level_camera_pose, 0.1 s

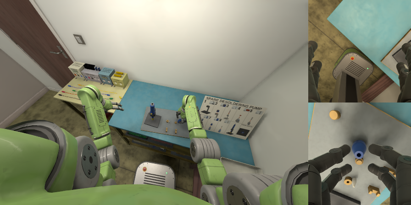R 225 785 387, 0 100 0, 29 0 -96, 27, tips 18 -21 147, 18 22 147, -18 22 147, -18 -22 147. L -297 626 359, 5 98 17, 87 -13 47, 126, tips 18 74 147, 18 -74 147, -18 -74 147, -18 74 147. Base. Camera 859, 0 82 58, 100 0 0
R556696347500600500529500404027t500500500i500500500m500500500r500500500 L426657340505598517587487547126t500500500i500500500m500500500r500500500 B500500500

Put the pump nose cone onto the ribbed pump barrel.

hold
